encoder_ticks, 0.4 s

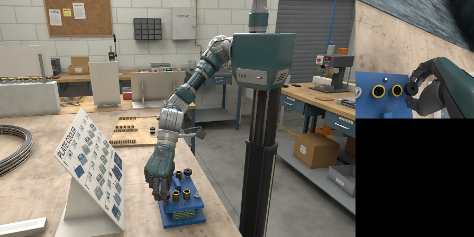R joints 41 14 -49 83 27 -67 20, 610 41 88, 0 -1 -100, 89 45 0, 27, tips 15 28 124, 24 71 125, 6 68 125, -9 40 64, -22 39 57. Torso joints 873. Base. Camera 1042 529 545, -67 -67 -32, -71 71 0
2519,2209,1492,2997,2352,1282,2274,27,15,28,124,24,71,125,6,68,125,-9,40,64,-22,39,57,873,0,0,2048

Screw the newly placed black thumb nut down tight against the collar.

2629,2220,1459,2802,2832,1306,1572,30,15,25,124,24,70,125,6,69,125,-9,40,66,-22,39,59,873,0,0,2048
